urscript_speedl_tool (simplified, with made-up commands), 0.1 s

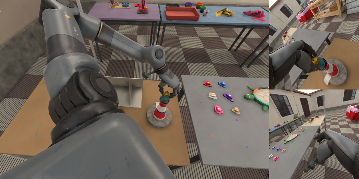R 503 403 -161, 7 67 74, 100 -6 -4, 96, tips 17 -13 122, 29 106 123, 6 107 125, -18 107 121. L 166 508 372, 0 100 1, -89 0 45, 29, tips 16 -24 124, 26 -70 125, 6 -69 124, -13 -40 66. Base. Head 56 52. Camera 777, 0 79 62, 100 0 0

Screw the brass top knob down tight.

right: speedl(in_tool([0.000, 0.000, 0.000, 0.00, 0.00, 0.00]), a=5)
right: rq_move(0)
right: set_thumb([0.000, 0.000, 0.000])
right: set_index([0.000, 0.000, 0.000])
right: set_middle([0.000, 0.000, 0.000])
right: set_ring([0.000, 0.000, 0.000])
left: speedl(in_tool([0.000, 0.000, 0.000, 0.01, 0.03, -0.01]), a=5)
left: rq_move(176)
left: set_thumb([0.000, 0.000, 0.000])
left: set_index([0.000, 0.000, 0.000])
left: set_middle([0.000, 0.000, 0.000])
left: set_ring([0.000, 0.000, 0.000])
set_base([0.000, 0.000, 0.00])
set_head([0.00, 0.00])
